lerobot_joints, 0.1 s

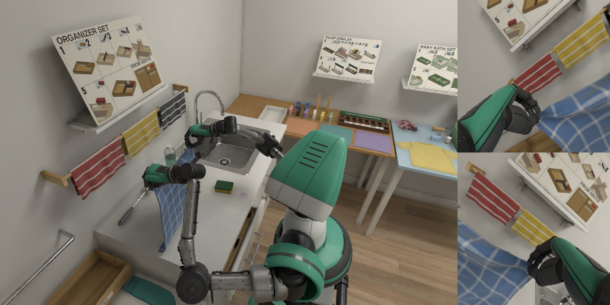R joints 105 40 -53 104 -130 94 -131, 572 -144 497, 43 0 -90, 90 -1 43, 0, tips 16 43 122, 23 56 124, 6 54 124, -10 43 56, -22 42 51. L joints 95 28 -38 101 37 -102 40, 579 130 500, 42 0 -91, -91 0 -42, 0, tips 16 -43 122, 23 -55 124, 6 -53 123, -11 -43 56, -22 -42 51. Torso joints 226. Base. Camera 79 692 1164, 29 -75 -59, -93 -36 1
{"right_j1.pos": 105.1, "right_j2.pos": 39.6, "right_j3.pos": -53.3, "right_j4.pos": 103.6, "right_j5.pos": -130.2, "right_j6.pos": 94.3, "right_j7.pos": -130.9, "right_grip.pos": 0, "right_thumb_x.pos": 16.4, "right_thumb_y.pos": 43.3, "right_thumb_z.pos": 122.1, "right_index_x.pos": 23.0, "right_index_y.pos": 56.4, "right_index_z.pos": 124.4, "right_middle_x.pos": 6.4, "right_middle_y.pos": 54.2, "right_middle_z.pos": 123.7, "right_ring_x.pos": -10.4, "right_ring_y.pos": 43.0, "right_ring_z.pos": 55.7, "right_little_x.pos": -21.9, "right_little_y.pos": 42.2, "right_little_z.pos": 50.7, "left_j1.pos": 94.6, "left_j2.pos": 27.7, "left_j3.pos": -38.2, "left_j4.pos": 100.9, "left_j5.pos": 37.0, "left_j6.pos": -102.1, "left_j7.pos": 40.0, "left_grip.pos": 0, "left_thumb_x.pos": 15.8, "left_thumb_y.pos": -42.9, "left_thumb_z.pos": 121.9, "left_index_x.pos": 22.8, "left_index_y.pos": -55.1, "left_index_z.pos": 124.3, "left_middle_x.pos": 5.7, "left_middle_y.pos": -52.9, "left_middle_z.pos": 123.0, "left_ring_x.pos": -10.5, "left_ring_y.pos": -42.6, "left_ring_z.pos": 55.7, "left_little_x.pos": -21.9, "left_little_y.pos": -41.7, "left_little_z.pos": 50.5, "t1.pos": 226.0, "forward.pos": 0.0, "left.pos": 0.0, "turn_left.pos": 0.0}

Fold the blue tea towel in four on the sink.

{"right_j1.pos": 104.9, "right_j2.pos": 39.8, "right_j3.pos": -53.2, "right_j4.pos": 104.2, "right_j5.pos": -129.9, "right_j6.pos": 94.6, "right_j7.pos": -130.7, "right_grip.pos": 0, "right_thumb_x.pos": 16.4, "right_thumb_y.pos": 52.4, "right_thumb_z.pos": 118.7, "right_index_x.pos": 21.9, "right_index_y.pos": 50.2, "right_index_z.pos": 122.2, "right_middle_x.pos": 6.0, "right_middle_y.pos": 49.5, "right_middle_z.pos": 121.5, "right_ring_x.pos": -10.6, "right_ring_y.pos": 43.4, "right_ring_z.pos": 55.5, "right_little_x.pos": -21.4, "right_little_y.pos": 42.2, "right_little_z.pos": 50.6, "left_j1.pos": 94.5, "left_j2.pos": 27.7, "left_j3.pos": -38.2, "left_j4.pos": 101.0, "left_j5.pos": 37.4, "left_j6.pos": -102.9, "left_j7.pos": 40.0, "left_grip.pos": 0, "left_thumb_x.pos": 16.8, "left_thumb_y.pos": -52.7, "left_thumb_z.pos": 117.9, "left_index_x.pos": 21.8, "left_index_y.pos": -49.4, "left_index_z.pos": 122.2, "left_middle_x.pos": 5.5, "left_middle_y.pos": -49.7, "left_middle_z.pos": 121.4, "left_ring_x.pos": -10.8, "left_ring_y.pos": -42.9, "left_ring_z.pos": 55.4, "left_little_x.pos": -21.5, "left_little_y.pos": -41.7, "left_little_z.pos": 50.5, "t1.pos": 226.0, "forward.pos": 0.0, "left.pos": 0.0, "turn_left.pos": 0.0}
